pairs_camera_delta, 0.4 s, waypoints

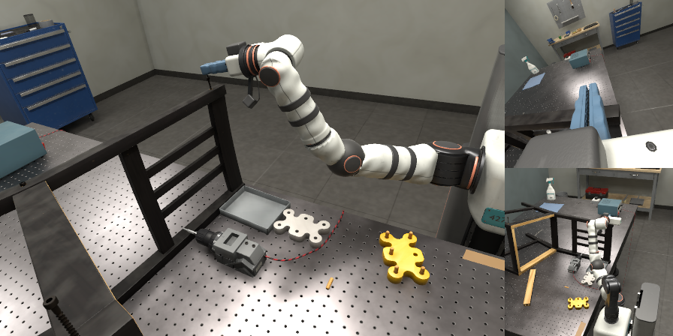R -108 -239 804, -85 -2 53, 47 -51 72, 3. Camera 627, -10 -82 -56

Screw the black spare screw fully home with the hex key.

position x=-1 y=-5 z=-1 rotation rx=-3.7 ry=-13.9 rz=-8.5 grip=-3
